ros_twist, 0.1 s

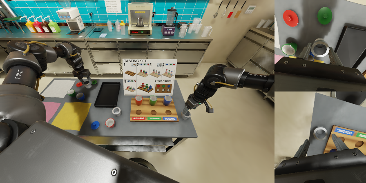R 546 -183 102, 0 0 -100, -71 70 0, 76. L 530 625 100, 0 -1 -100, 28 -96 1, 57. Base. Head 20 49. Camera 124 27 653, 62 23 -75, 34 -94 0

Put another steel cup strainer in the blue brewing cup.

right_twist: {linear: {x: 0.003, y: 0.003, z: -0.017}, angular: {x: 0.00, y: 0.00, z: 0.00}}
right_gripper: {position: 0.076}
left_twist: {linear: {x: -0.025, y: -0.148, z: 0.064}, angular: {x: 0.01, y: -0.01, z: -0.18}}
left_gripper: {position: 0.053}
cmd_vel: {linear: {x: 0.000, y: 0.000}, angular: {z: 0.00}}
head: {pan: 0.00, tilt: 0.00}
